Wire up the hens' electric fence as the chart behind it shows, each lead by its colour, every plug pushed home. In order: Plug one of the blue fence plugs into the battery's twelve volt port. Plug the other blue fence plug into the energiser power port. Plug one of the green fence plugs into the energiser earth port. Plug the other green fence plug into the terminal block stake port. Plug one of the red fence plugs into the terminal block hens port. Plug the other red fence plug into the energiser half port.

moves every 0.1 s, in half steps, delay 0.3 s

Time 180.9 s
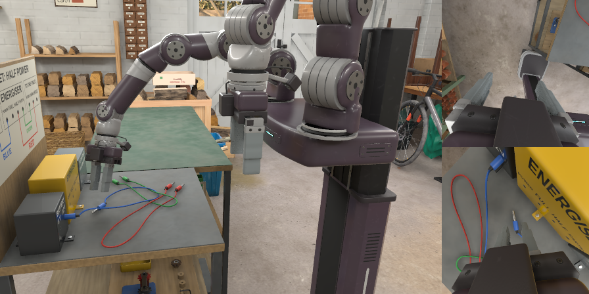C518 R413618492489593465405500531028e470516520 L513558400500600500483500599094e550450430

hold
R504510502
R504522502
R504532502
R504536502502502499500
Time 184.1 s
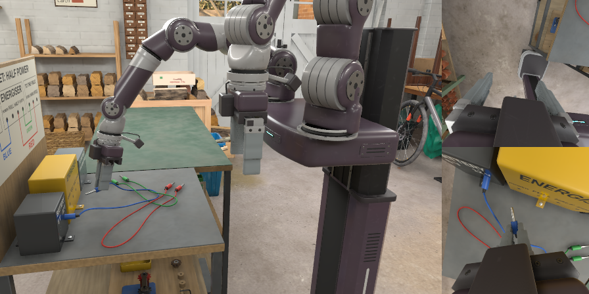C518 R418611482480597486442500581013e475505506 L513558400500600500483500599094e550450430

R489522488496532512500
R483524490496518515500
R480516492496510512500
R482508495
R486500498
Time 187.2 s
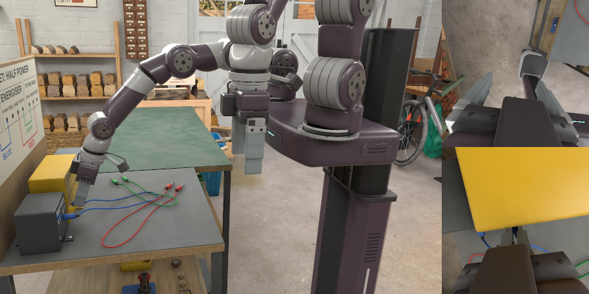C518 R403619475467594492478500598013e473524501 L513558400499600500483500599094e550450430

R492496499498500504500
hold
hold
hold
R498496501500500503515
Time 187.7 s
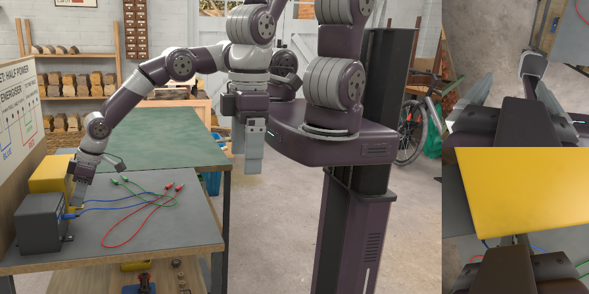C518 R403619475468594492478500598013e473524501 L513558400499600500483500599094e550450430

R504494502
R510490508
R510478510
R513470530500504500500
R514468551500510500500
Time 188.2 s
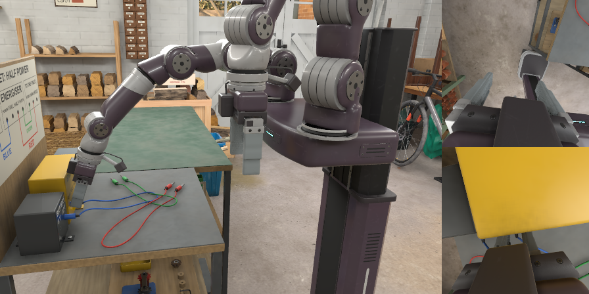C518 R403618475467594492478500598028e473521501 L513559400500600500483500599094e550450430

R513470571500524500500
R514478583500538500500
R514484586500548500500
R512490584500552497500
R511496585500554497500
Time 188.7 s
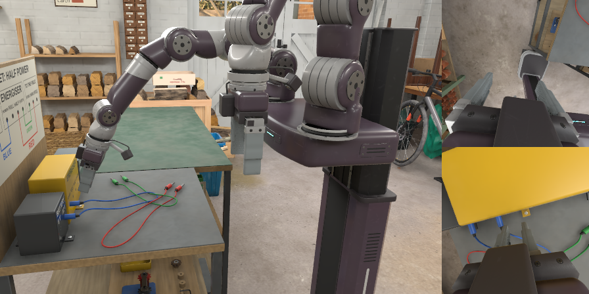C518 R406610492465594499499501600028e474509507 L513558400500600500483500599094e550450430

R512500587502556499500
R512502587502558499500
R511504585502558499500
R511510585501558502500
R511516585501554502500
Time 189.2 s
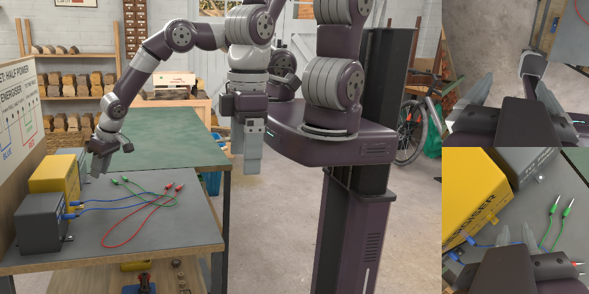C518 R409610512470594513543501590028e473506515 L513558400500600500483500599094e550450430

R511524578502544499500
R508528568502532499500
R507528544500518500500
R505522521
R503512505
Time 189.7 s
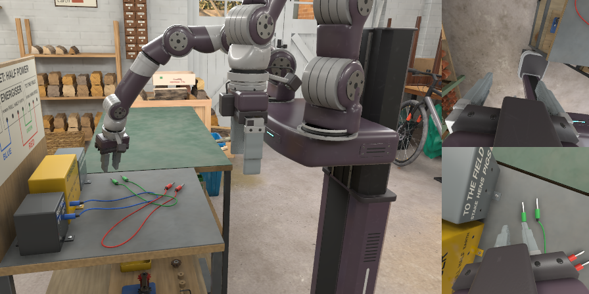C518 R411616534479595525578501562028e471511524 L513558400499600500483500599094e550450430

R501502502
hold
hold
R506510501502502499500
R508522501
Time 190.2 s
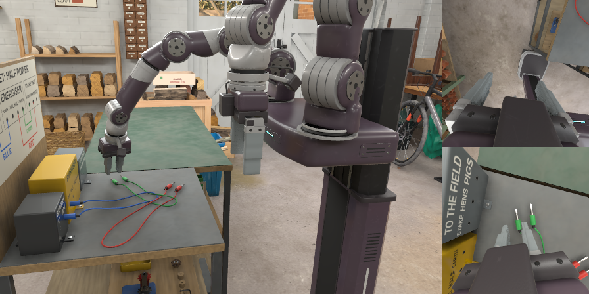C518 R411619536479595525579501561028e470514525 L513558400500600500483500599094e550450430

R508532501
R506536501
R506534501500500500500
R503526500
R502516499
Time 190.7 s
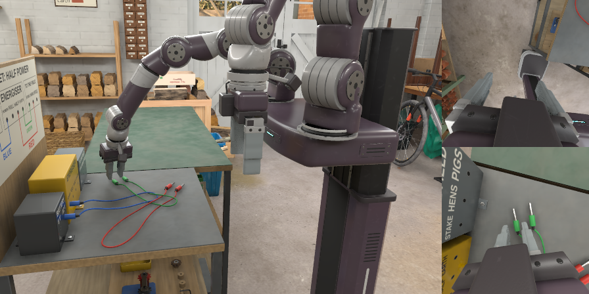C518 R412625536480594526580500560028e470519525 L513558400500600500483500599094e550450430

R503510500
hold
hold
hold
R503502500502500499472
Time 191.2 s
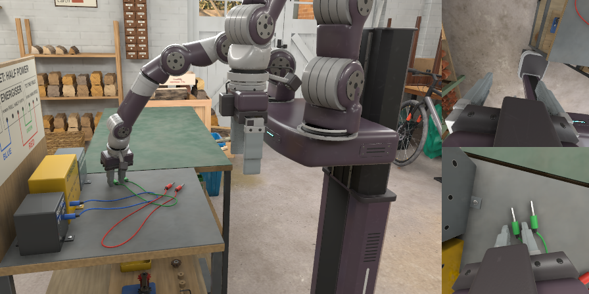C518 R412630536480594526580500561028e469523525 L513558400499600500483500599094e550450430

hold
hold
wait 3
R503484500
R502462499
R499432488500494500500
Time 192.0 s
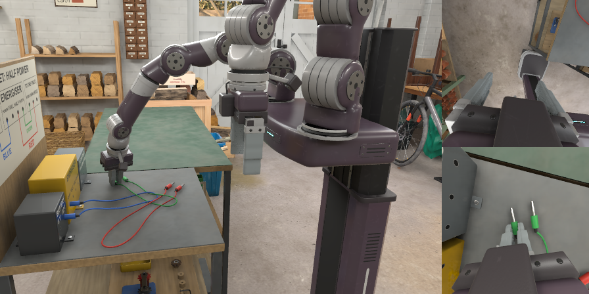C518 R412630536480594526580500561013e469523525 L513558400500600500483500599094e550450430

R501414477496484498500
R499422467493466493500
R497446458490452490500
R497472453492442489500
R495488455493436490500
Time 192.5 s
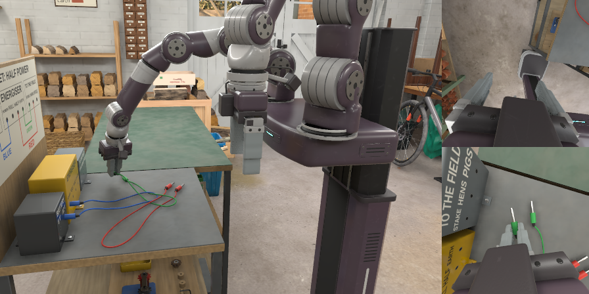C518 R412614531478595522571500571013e472508524 L513558400500600500483500599094e550450430

R496502456495432493500
R496510459498428497500
R496516463498430501500
R494522467498436504500
R487528475499450508500
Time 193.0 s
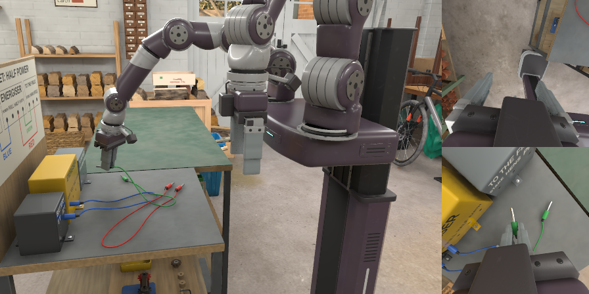C518 R411611520478597507526499597013e472506522 L513558400500600500483500599094e550450430

R479530480498466514500
R476522487496484512500
R481512494497494507500
R486502498
R492498499
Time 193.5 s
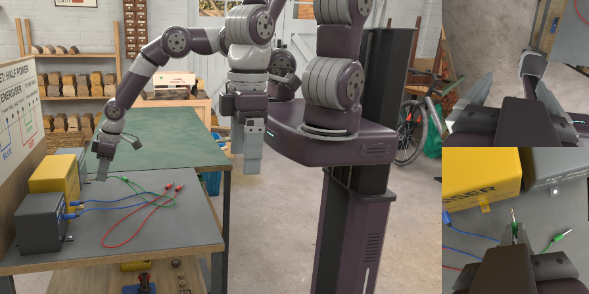C518 R407618513472596495480499598013e470512522 L513558400500600500483500599094e550450430

R497498500
hold
R500498500
hold
hold
